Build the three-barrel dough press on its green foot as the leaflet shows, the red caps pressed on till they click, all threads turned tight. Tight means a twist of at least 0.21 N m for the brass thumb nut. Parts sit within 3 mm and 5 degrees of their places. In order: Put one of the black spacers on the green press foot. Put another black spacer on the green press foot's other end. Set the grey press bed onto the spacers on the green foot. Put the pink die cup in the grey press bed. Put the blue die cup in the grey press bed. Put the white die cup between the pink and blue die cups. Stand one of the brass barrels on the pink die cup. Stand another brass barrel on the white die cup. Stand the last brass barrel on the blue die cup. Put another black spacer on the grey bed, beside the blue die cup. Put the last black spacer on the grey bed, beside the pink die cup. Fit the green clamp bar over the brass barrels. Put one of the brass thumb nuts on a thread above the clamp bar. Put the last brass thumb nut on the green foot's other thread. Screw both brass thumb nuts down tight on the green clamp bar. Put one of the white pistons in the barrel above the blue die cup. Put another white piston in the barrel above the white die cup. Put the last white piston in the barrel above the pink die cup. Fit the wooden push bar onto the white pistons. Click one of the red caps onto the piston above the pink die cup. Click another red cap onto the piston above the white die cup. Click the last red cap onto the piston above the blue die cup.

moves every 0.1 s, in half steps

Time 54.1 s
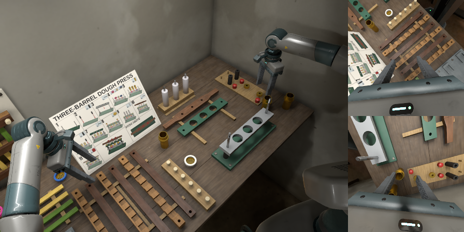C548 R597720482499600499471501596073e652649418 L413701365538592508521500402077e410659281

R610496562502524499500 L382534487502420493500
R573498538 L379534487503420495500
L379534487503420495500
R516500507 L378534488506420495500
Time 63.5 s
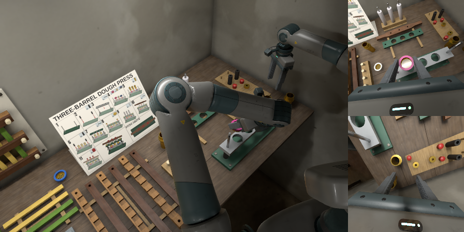C548 R609720489500600500479500598073e655651417 L551708416472580554589500546052e489624372

L523610502500502500500e534566544
L512580498e520550530
L503546495e507532518
Le499516508
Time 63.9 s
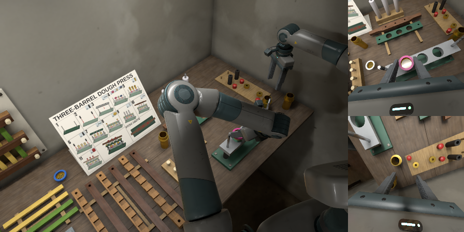C548 R609720489500600500479500598073e655651417 L553720417472580554589500545052e494633378

hold
L499500498
hold
hold
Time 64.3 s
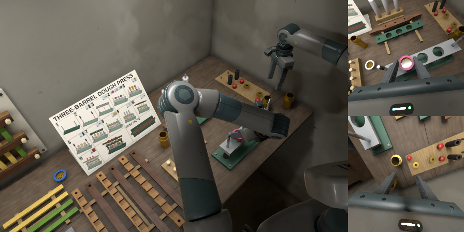C548 R609720489500600500479500598073e655651417 L553721417472580554589500545052e494633378

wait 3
L496498495
L493498495
hold
L495498497
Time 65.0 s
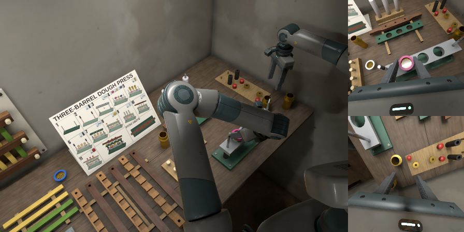C548 R609720489500600500479500598073e655651417 L552721417472580554589500545052e493633378

hold
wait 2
L499502496502500499500
L499506496
L499510496
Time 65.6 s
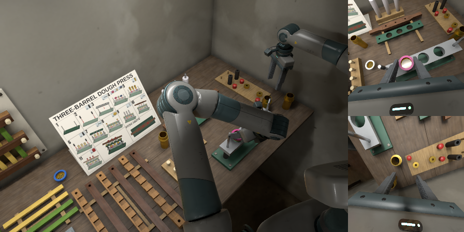C548 R609720489500600500479500598073e655651417 L552721416473580554589500545052e493634378

L500512497
L500512497
L500512497
L499512496
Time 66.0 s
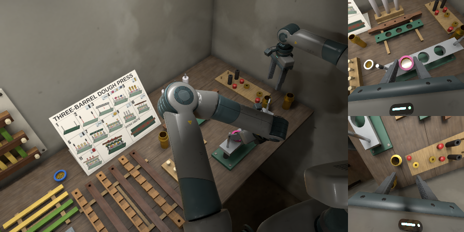C548 R609720489500600500479500598073e655651417 L552723416473579554589500545052e493635379

L497512497
L497512497
L497510497
L499506496
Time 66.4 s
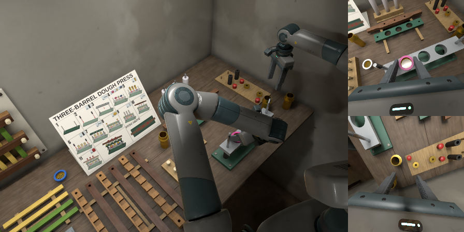C548 R609720489500600500479500598073e655651417 L552726417473579554589500545052e494637380

L499498498
L497498497
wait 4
L499498496500500500518
L499500496
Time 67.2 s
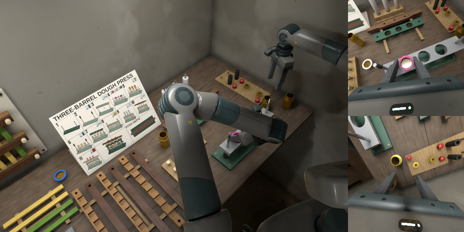C548 R609720489500600500479500598073e655651417 L552726416473579554589500545064e493637380

hold
hold
L499492498
L499464498
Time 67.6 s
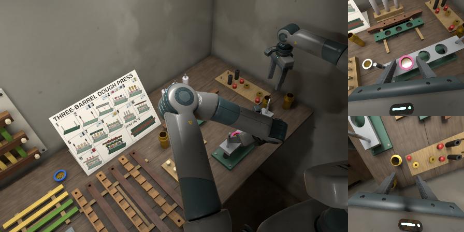C548 R609720489500600500479500598073e655651417 L552726416473579554589500545070e494637380

L496430498
L486392496
L472370495e455426449
L451364491e434424437
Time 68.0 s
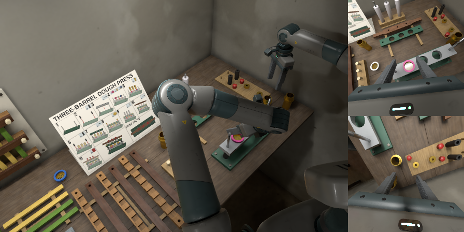C548 R609720489500600500479500598073e655651417 L550709416473579554589500545070e490629375

L427370488e417432429
L401386484e395448424
L378402482e375466417
L357422479e360484408
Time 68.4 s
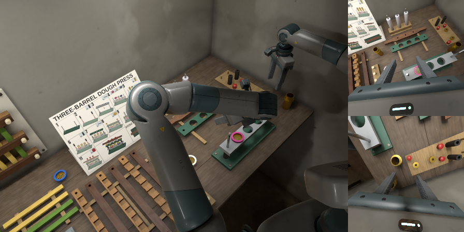C548 R609720489500600500479500598073e655651417 L534691414473579554589499545070e474619363

L340440477e351502400
L330458475e349520394
L325470475e351536388
L322482474497500500500e357550382
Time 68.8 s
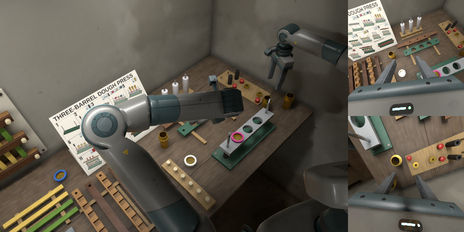C548 R609720489500600500479500598073e655651417 L508685411473579555589499545070e450620345

L322490474494500500500e367560379
L323494473492500496500e379566377
L323494473489498496500e393570378
L325496472488498495500e408570381
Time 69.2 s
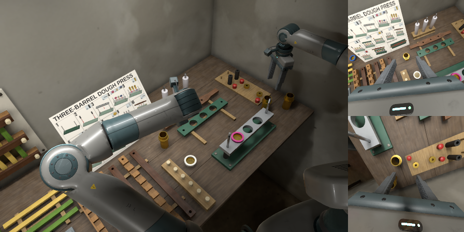C548 R608720489500600500479500598073e655651417 L479684407475583551589499545070e430630325

L324496470485498494500e425568388
L325496472485500494500e437564396
L325496472485500494500e448562407
L325494472486500493500e462554420
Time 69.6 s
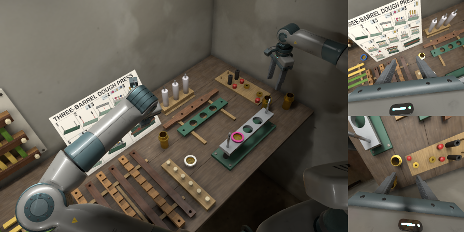C548 R608720489500600500479500598073e655651417 L451683402479587543589500545070e418640307

L325496472485500494500e470546434
L325494472485498494500e479536447
L327494471485498494500
L327496471485498494500
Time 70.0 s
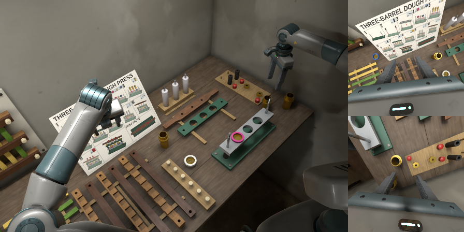C548 R608720489500600500479500598073e655651417 L423683398482592536589499545070e414647297

L327496471485500494500
L328504472485500494500
L332514474485500494500e502504512
L343530475486500496500
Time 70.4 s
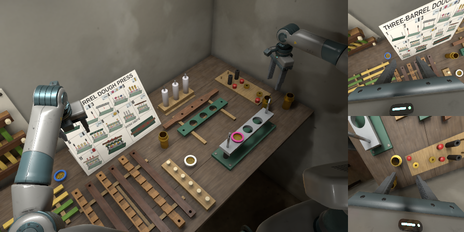C548 R608720489500600500479500598073e655651417 L396684394487595528589499545070e413650295

L354546476489500496500
L370564479490500498500
L382582481490498498500
L399602485492498499500
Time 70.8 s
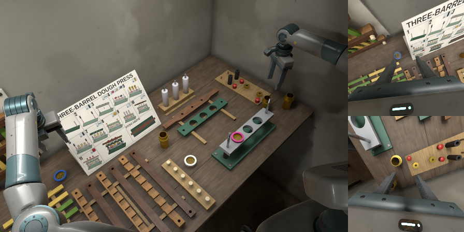C548 R608720489500600500479500598073e655651417 L374695390491597522589498545070e413653299

L412620488492498499500
L429640489493500501500
L443654491
L461662494496500501500e495558519
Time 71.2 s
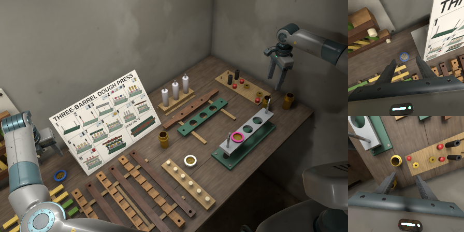C548 R608720489500600500479500598073e655651417 L362718388491598518589500545070e412660303

L474660493e497554513
L486638496
L493608495
L499566498
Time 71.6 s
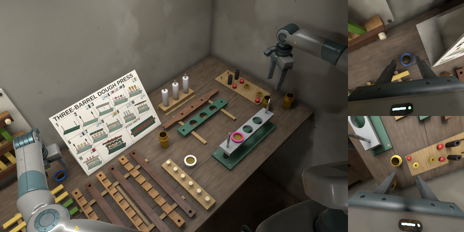C548 R608720489500600500479500598073e655651417 L359740388491598517589500545070e411668304

hold
hold
hold
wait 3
L504496499
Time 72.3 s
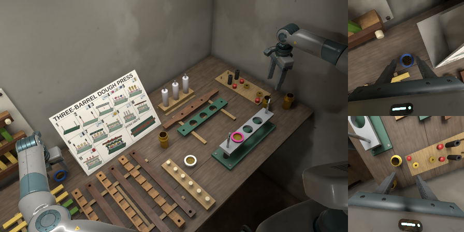C548 R608720489500600500479500598073e655651417 L359742388491598517589500545070e411670304

L507496499
hold
hold
hold
L504516499
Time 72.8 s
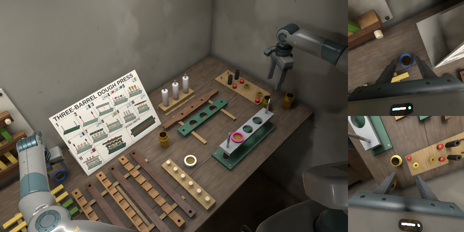C548 R608720489500600500479500598073e655651417 L360742388491598517589500545070e411669304

L504532499
L504532499
hold
L504504499
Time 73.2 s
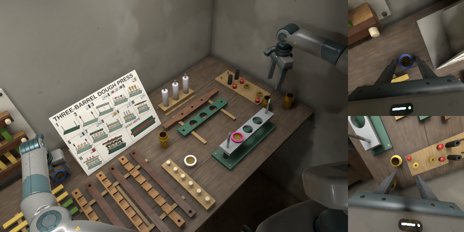C548 R608720489500600500479500598073e655651417 L360747388491598517589500545070e411671304

hold
L503498497
hold
L502498499500500500460
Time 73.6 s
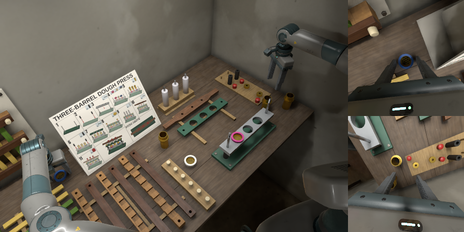C548 R608720489500600500479500598073e655651417 L360747388491598517589500545070e411671304

L502498499500500500460
L503498497500500500460
L503496497500500500490
L503496497500500500490
L502494499500500500490
L502478499
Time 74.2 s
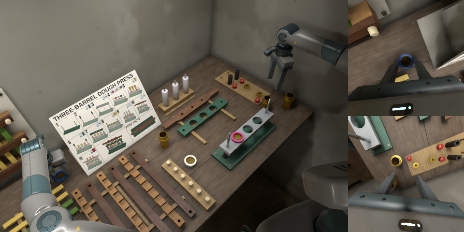C548 R608720489500600500479500598073e655651417 L360747388491598517589500545053e411671304

L504450499
L507410499
L513372500
L521346500500502500500
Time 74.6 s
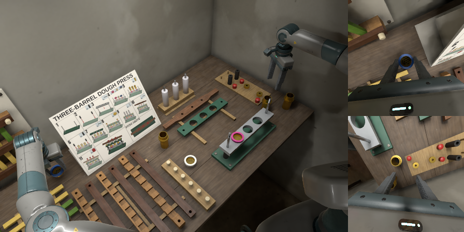C548 R608720489500600500479500598073e655651417 L361734388491598518589500545053e411668303

L531334503500504500500
L544336505500506500500e512436505
L558348506500506500500
L573364506500506500500
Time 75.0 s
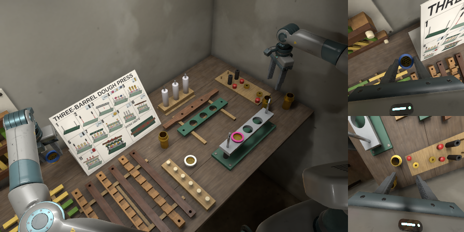C548 R608720489500600500479500598073e655651417 L368709389492598518590500543053e412658302

L586382509500508500500
L600400510500510500500
L612420513500512500500
L628440515499512498500
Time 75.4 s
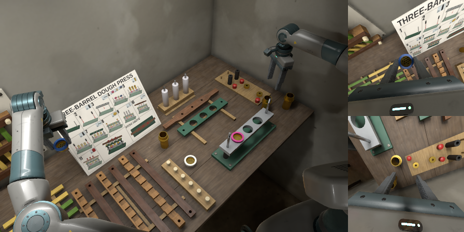C548 R608720489500600500479500598073e655651417 L383693391492598519593500538053e413652301

L640460518499514498500e507478505
L653480520499516498500e506482508
L666498523499516498500e506486510
L671512524500518497500e505494519
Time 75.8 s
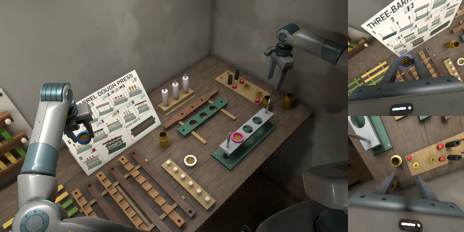C548 R608720489500600500479500598073e655651417 L407690395493598519595501530053e414649301

L675522525500518497500e509492532
L674526527500518497500e512490542
L674528527500518497500e517486554
L675528528500518497500e521482563
